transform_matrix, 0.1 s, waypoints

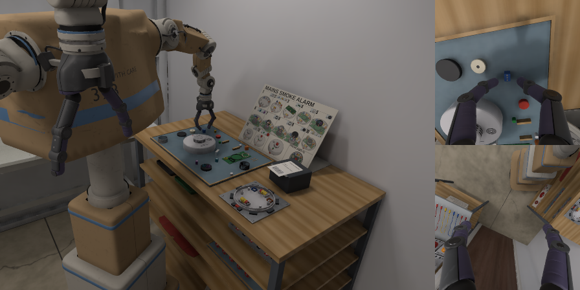R 291 -287 464, 0 0 -100, 0 100 0, 126, tips 0 -74 146, 0 74 147. L -41 724 42, 0 0 -100, 56 83 0, 32, tips 0 25 146, 0 -24 147. Base. Camera 657 -624 707, -37 81 -45, 90 44 5
right matrix: -1.000 0.002 -0.002 0.291 0.002 1.000 0.001 -0.287 0.002 0.000 -1.000 0.464; gripper: 0.126; thumb: 0.000 -0.074 0.146; index: 0.000 0.074 0.147
left matrix: -0.827 0.563 -0.001 -0.041 0.563 0.827 -0.003 0.724 -0.001 -0.003 -1.000 0.042; gripper: 0.032; thumb: 0.000 0.025 0.146; index: 0.000 -0.024 0.147
base: 0.000 0.000 0.000

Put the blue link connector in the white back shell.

right matrix: -1.000 0.002 -0.001 0.291 0.002 1.000 0.001 -0.287 0.001 0.001 -1.000 0.464
left matrix: -0.838 0.546 -0.002 -0.041 0.546 0.838 0.002 0.725 0.003 0.001 -1.000 0.036; gripper: 0.028; thumb: 0.000 0.023 0.146; index: 0.000 -0.021 0.147
base: 0.000 -0.001 0.001
